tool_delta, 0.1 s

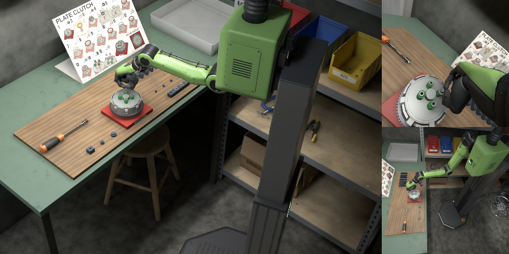R -209 1353 1641, 0 100 0, -87 0 50, 0, tips 14 39 105, 20 53 108, 6 44 70, -10 41 62. Base. Camera 2317, 3 69 73, 100 -4 0

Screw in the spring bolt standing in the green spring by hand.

R502498500500500500501t504496501i498506501m500500499r500500499 B500500500
